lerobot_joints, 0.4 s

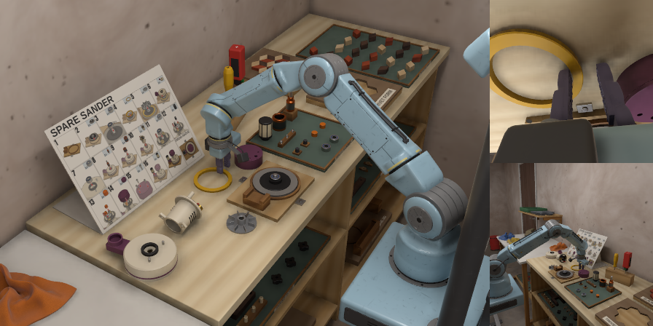R joints 16 54 24 77 -41 62 -3, 678 -29 837, 0 0 -100, 0 -100 0, 26. Torso joints 476. Base. Camera -183 1172 1948, 44 -67 -60, -84 -54 -1
{"j1.pos": 16.0, "j2.pos": 54.5, "j3.pos": 24.2, "j4.pos": 77.4, "j5.pos": -41.4, "j6.pos": 62.3, "j7.pos": -2.9, "grip.pos": 36, "t1.pos": 475.9, "forward.pos": 0.0, "left.pos": 0.0, "turn_left.pos": 0.0}

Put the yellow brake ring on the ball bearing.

{"j1.pos": 16.0, "j2.pos": 54.5, "j3.pos": 24.2, "j4.pos": 77.4, "j5.pos": -41.4, "j6.pos": 62.2, "j7.pos": -2.9, "grip.pos": 0, "t1.pos": 475.9, "forward.pos": 0.0, "left.pos": 0.0, "turn_left.pos": 0.0}
